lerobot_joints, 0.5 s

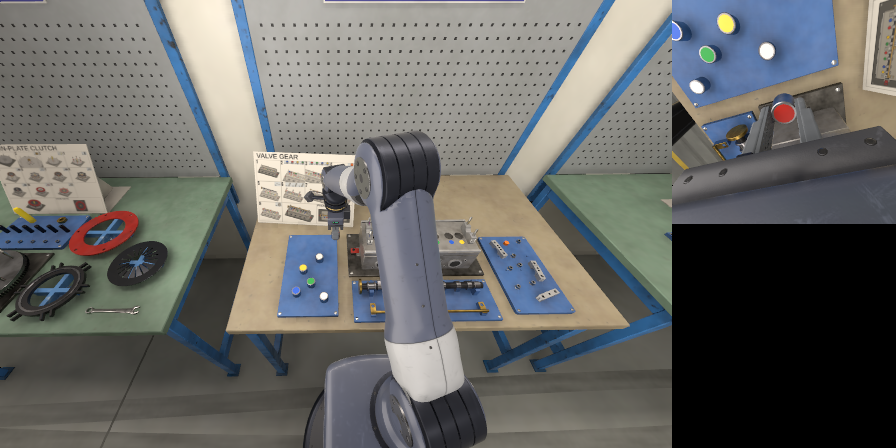R joints -18 47 76 0 58 107, 548 156 152, -1 0 -100, 100 1 -1, 29. Torso joints 588. Base. Head 0 48. Camera 20 154 778, 67 0 -74, 0 -100 0
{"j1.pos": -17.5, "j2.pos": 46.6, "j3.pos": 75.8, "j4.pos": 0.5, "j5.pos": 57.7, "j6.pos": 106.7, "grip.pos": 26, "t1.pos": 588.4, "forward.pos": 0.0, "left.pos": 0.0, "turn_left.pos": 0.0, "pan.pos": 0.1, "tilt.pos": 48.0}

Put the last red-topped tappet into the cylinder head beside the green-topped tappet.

{"j1.pos": -5.4, "j2.pos": 39.7, "j3.pos": 76.1, "j4.pos": 0.1, "j5.pos": 64.6, "j6.pos": 94.8, "grip.pos": 20, "t1.pos": 588.3, "forward.pos": 0.1, "left.pos": -0.1, "turn_left.pos": 0.0, "pan.pos": 0.0, "tilt.pos": 47.9}
